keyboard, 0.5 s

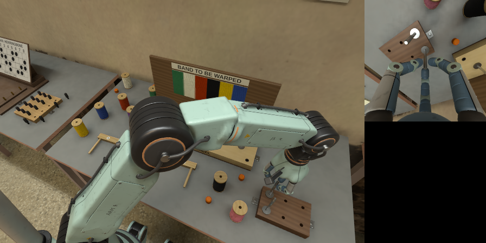R 275 623 287, -1 100 0, -7 0 100, 14, tips 0 -14 147, 14 8 147, -14 8 147. Base. Camera 753, -3 75 66, 100 4 0

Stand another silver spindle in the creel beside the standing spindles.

> f15 x14 thumb 0 10 -5 index -13 -7 -8 middle 13 -7 -7
